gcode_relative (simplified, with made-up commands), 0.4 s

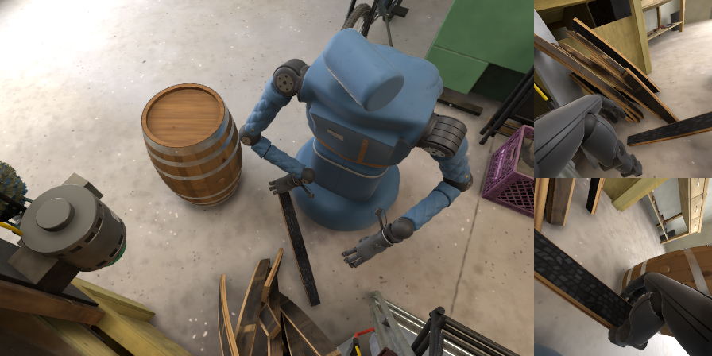R 295 -221 245, -36 -25 -90, 71 -70 -9, 47, tips 17 16 124, 27 80 125, 6 80 124, -15 79 121. L 460 187 392, -8 -29 -95, -95 32 -2, 76, tips 17 -2 125, 28 -93 125, 6 -95 125, -17 -97 121. Camera 937 116 1618, -41 -27 -87, -51 86 -3

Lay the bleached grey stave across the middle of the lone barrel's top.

T1 G91 G1 X13.7 Y31.8 Z55.1 A-4.5 B4.5 C-1.4 S32.1
T2 G91 G1 X-6.1 Y-80.0 Z-39.7 A-7.8 B0.1 C-8.1 S83.7
T2 M100 (thumb) 0.0 7.3 -1.8
T2 M100 (index) -0.2 -5.9 -0.7
T2 M100 (middle) 0.0 -2.7 0.0
